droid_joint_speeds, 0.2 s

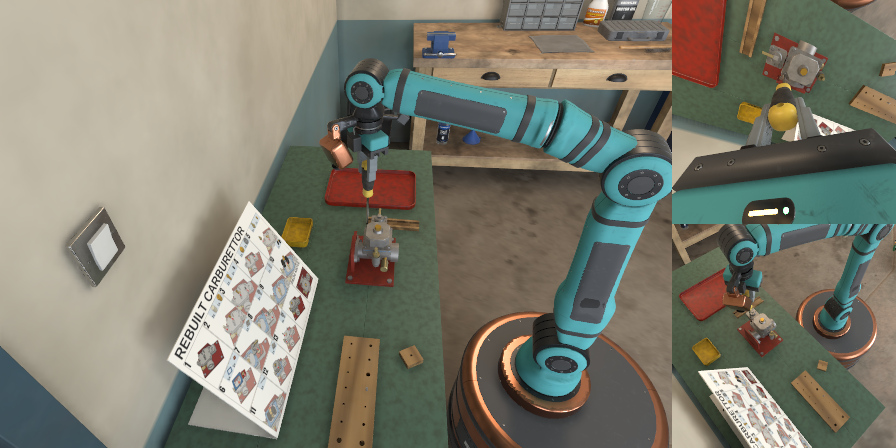R joints -5 -1 83 0 97 -46, 635 51 285, 0 0 -100, -78 63 0, 31. Camera 338 846 871, 33 -67 -66, -91 -41 -4

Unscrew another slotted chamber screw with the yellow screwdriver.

[0.00, -0.01, 0.01, 0.01, -0.01, -2.06, 0.80]
